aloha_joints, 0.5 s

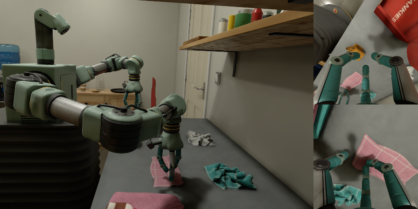R joints 80 36 -82 98 -135 113 114, 514 -178 52, 0 0 -100, 0 100 0, 33, tips 0 -54 147, 8 5 147, -8 5 147. L joints 115 58 -102 128 -109 108 105, 374 260 186, 0 0 -100, 34 94 0, 33, tips 0 24 147, 21 -12 147, -21 -12 146. Torso joints 308. Base. Camera 386 -898 443, 10 98 -20, 100 -9 4
[2.013, 1.006, -1.786, 2.239, -1.896, 1.884, 1.824, 0.23, 0.000, 0.024, 0.147, 0.021, -0.012, 0.147, -0.021, -0.012, 0.146, 1.395, 0.631, -1.438, 1.711, -2.361, 1.971, 1.994, 0.23, 0.000, -0.054, 0.147, 0.008, 0.005, 0.147, -0.008, 0.005, 0.147, 0.308, 0.000, 0.000, 0.000]

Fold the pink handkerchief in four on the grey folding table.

[2.013, 1.006, -1.786, 2.239, -1.896, 1.884, 1.824, 0.23, 0.000, 0.024, 0.147, 0.021, -0.012, 0.147, -0.021, -0.012, 0.147, 1.342, 0.620, -1.447, 1.690, -2.383, 1.922, 1.992, 0.24, 0.000, -0.055, 0.147, 0.008, 0.005, 0.147, -0.009, 0.005, 0.147, 0.308, 0.000, 0.000, 0.000]
